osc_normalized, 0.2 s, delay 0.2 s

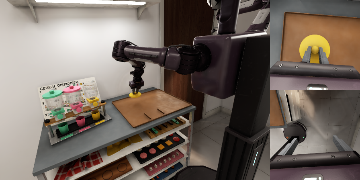R 361 -470 1210, 0 0 -100, 7 -100 0, 110. L 597 227 925, 42 0 -91, -1 -100 0, 22. Base. Camera -354 678 1355, 84 -40 -36, -45 -89 -8

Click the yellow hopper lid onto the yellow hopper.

[0.000, 0.000, 0.000, 0.000, 0.000, 0.000, -1.00, -0.022, 0.142, 0.256, 0.001, -0.001, -0.011, 1.00, 0.000, 0.000, 0.000]
